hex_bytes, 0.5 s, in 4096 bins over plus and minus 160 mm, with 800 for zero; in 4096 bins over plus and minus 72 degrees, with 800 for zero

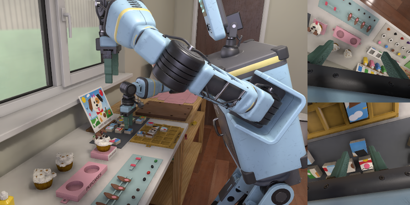R -129 559 1358, 0 100 1, -32 1 -95, 46. L -127 168 816, 0 100 0, -1 0 -100, 110. Base. Camera 605, 1 30 95, 100 -2 0

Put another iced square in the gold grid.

7FA80092980080080E9B5800800800800800800000800800800
